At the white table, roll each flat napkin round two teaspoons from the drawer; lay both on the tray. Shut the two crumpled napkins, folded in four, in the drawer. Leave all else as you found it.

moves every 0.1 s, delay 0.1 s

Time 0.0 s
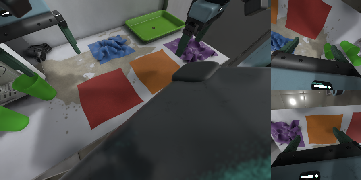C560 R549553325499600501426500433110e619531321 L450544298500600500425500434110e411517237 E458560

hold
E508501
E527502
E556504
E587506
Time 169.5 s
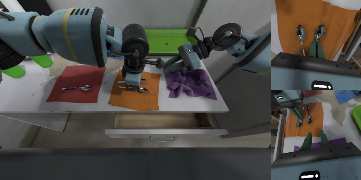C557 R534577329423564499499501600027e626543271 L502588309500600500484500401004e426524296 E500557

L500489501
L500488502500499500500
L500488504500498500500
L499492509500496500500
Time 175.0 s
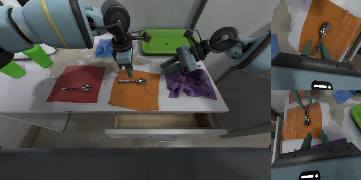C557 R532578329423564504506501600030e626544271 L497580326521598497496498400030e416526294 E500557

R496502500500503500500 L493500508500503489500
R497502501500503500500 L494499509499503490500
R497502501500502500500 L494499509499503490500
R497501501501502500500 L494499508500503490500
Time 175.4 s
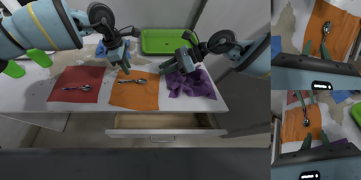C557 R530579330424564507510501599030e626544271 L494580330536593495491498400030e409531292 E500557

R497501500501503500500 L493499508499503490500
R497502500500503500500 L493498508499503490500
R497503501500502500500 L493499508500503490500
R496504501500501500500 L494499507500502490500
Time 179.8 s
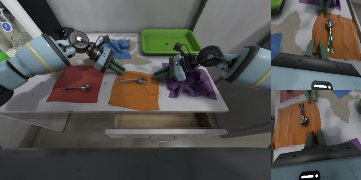C557 R526588328424564512516500599016e626547271 L488588334576564488485500401016e395553283 E500557

R500503497 L499503497500501501497
R500503498500500499497
L500503499499500500497
R500503499499500500497
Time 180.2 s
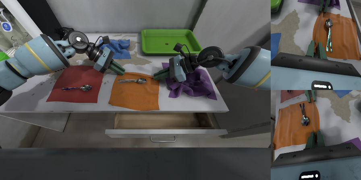C557 R526588327424564513516499599010e626547271 L488588334576564488484500401009e395553282 E500557

L500503500500500501497
hold
L500503500500500501497
hold
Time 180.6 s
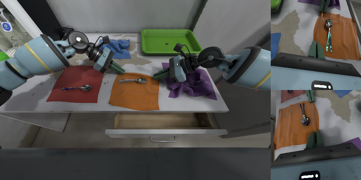C557 R526588327424564512516500599008e626547270 L488588334576564488484500401002e395553282 E500557

hold
R500502501500499499500 L499501501
R499501502 L499500501
R498499504499499499500 L498499502499499500506
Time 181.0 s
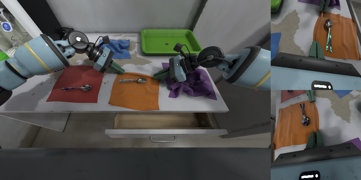C557 R525588327424564512515499599008e626547271 L488588334576564488485500401002e395553282 E500557

R498498506499498499500 L497498503
R497499509500497499500 L496498504500497500500
R496500511500496500500 L496499505500496500500
R495500513500495500500 L495500505500495500500
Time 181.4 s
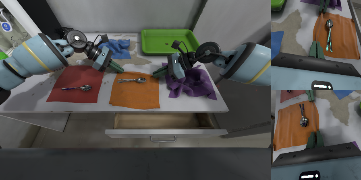C557 R524588331424565508511500599008e622548274 L486587335576564491489499401002e394552282 E500557

R495500513500494500500 L495500506500495500500
R495500512500495500500 L495500505500495500500
R496500512500496500500 L495500505500495500500
R496500510500496500500 L496500504500496500500
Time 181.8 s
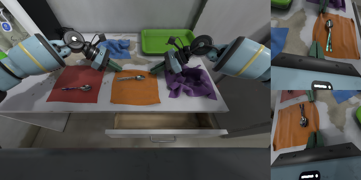C557 R522587336424565502503500600008e616549279 L484587338577564497496499400002e392552281 E500557

R497500508500497500500 L497500504500497500500
R498500506500498500500 L498500503501498500500
R498500504 L498500501
L499500500500499500500
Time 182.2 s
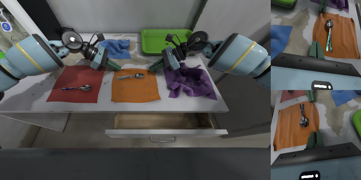C557 R521587339424565499499500600008e613550281 L483587339577564500499500400002e391552280 E500557

hold
hold
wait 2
R501498499501500500500 L500499499501500500500
R501496498503500500500 L500497499503500500500
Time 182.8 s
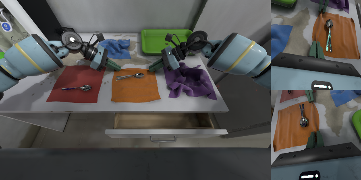C557 R521587339424565499499500600008e613550281 L483587339577564500500500400002e391552280 E500557

R500495498504500500500 L500495498504500500500
R500494497504500500500 L500494498504500500500
R500494497505500500500 L500494497505500500500
R500494497506500501500 L500495496506500500500
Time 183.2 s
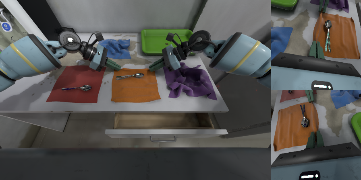C557 R521585338424565503499494600008e616548279 L483585338577564504500506400002e388551278 E500557

R500495496506500501500 L500496496506499500500
R500497495506499500500 L500497496505500500500
R500497495506500500500 L501497496506500500500
R501497496506500500500 L500497495506500500500
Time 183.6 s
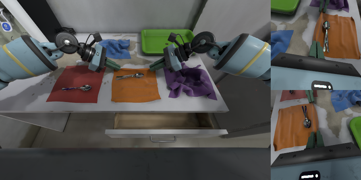C557 R521583336423564509499485599008e619548277 L483583336576564510500515401002e385550276 E500557

R500497495506500500500 L500497495506500500500
R500498495505500500500 L500498496506500500500
R500498495505500500500e506496495 L500499495506500500500
R500500495506500500500e506496495 L500500495506500500500
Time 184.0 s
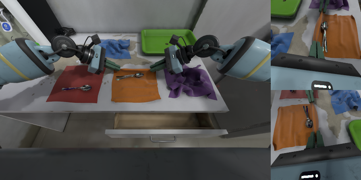C557 R521582334423563515499476597008e621547275 L483582334576563516501524403002e383550274 E500557

R501501495506500500500 L500501494506500500500
R500502494506500500500 L500502494506500500500
R500502493506500500500 L500501494506500500500
R500502493506500500500 L500501494505500500500
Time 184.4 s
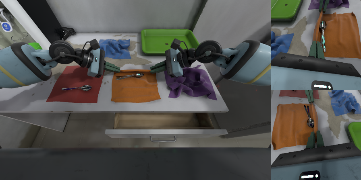C557 R521582332424561521499467594008e624546272 L483583331576561522501533406002e380550271 E500557

R500501494505500500500 L500501494505500500500
R500501495504500500500 L500501495505500500500
R500501496504500501500 L500501496504500500500
L500501497e497496498
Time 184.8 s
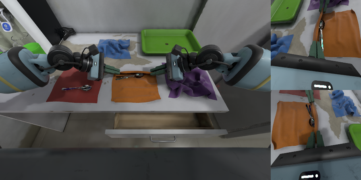C557 R521583329424559526499460592008e626547270 L483583329576559527501540408002e378550269 E500557

R500500498501499500500 L500501498501500500500
R500500499
hold
hold
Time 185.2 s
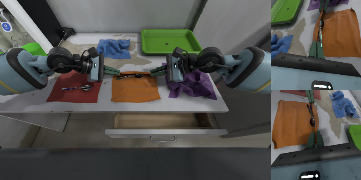C557 R521583329423558526499458591008e626547270 L483583328576559528501542409002e378549269 E500557

R500500500500500500510 L500500500501500500516
hold
hold
hold
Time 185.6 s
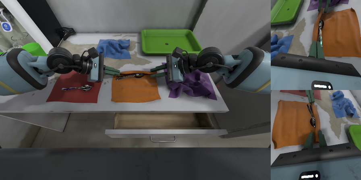C557 R521583328423558526499458591018e626547270 L483583328576558528501542409002e378549269 E500557

hold
hold
hold
hold
hold
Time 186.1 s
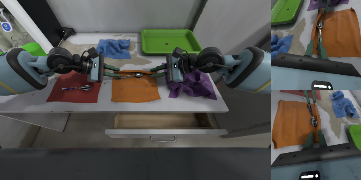C557 R521583328423558526499458591018e626547270 L483583328576558528501542409018e378549269 E500557

L500500500499500500500
R500500500499501500500 L500500499498501500500
R500500499498501500500 L500500499498501500500
R499500498497500500500 L500500498497500500500
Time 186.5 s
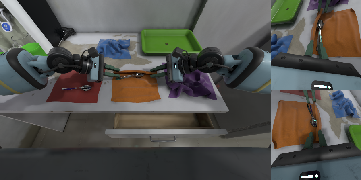C557 R521583328423559526500459591018e626547270 L483583328576559526500541409018e378549269 E500557

R499501498496500500500 L500501498496500500500
R500501497495500500500 L500501498495500500500
R500501497494500500500 L500501497494500500500
R500501497494500500500 L500501497494500500500
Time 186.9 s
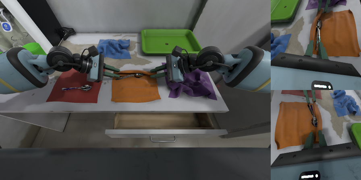C557 R521583327423560522500465594018e626547271 L483584327576560522500534406018e378549269 E500557

R500502497494500500500 L500502497494500500500
R500502497494500500500 L500502497494500500500
R500502497494500500500 L500501497494500500500
R500501497494500500500 L500501496494500500500
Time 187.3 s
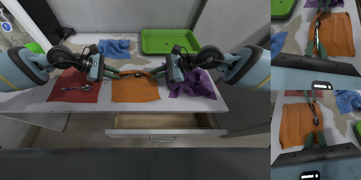C557 R521584326423562516500474597018e625547271 L483584326577562517500525403018e379549270 E500557

R500501496494500500500 L500502496495500500500
R500501496494500500500 L501501496495500500500
R500502494494500500500 L500501494494500500500
R500502492494500500500 L500502492494500500500
